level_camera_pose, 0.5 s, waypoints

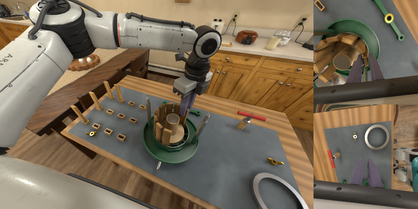R 406 207 118, 0 100 0, -62 0 -79, 12. L 117 344 295, 0 100 0, 80 0 59, 19. Base. Head 17 46. Camera 521, 0 72 70, 100 0 0
R602552280500600500438500421012 L529586324500600500580500559019 B500500500 E500500

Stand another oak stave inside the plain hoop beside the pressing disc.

R602552280499600498439498421012 L528574324500600500580500560019
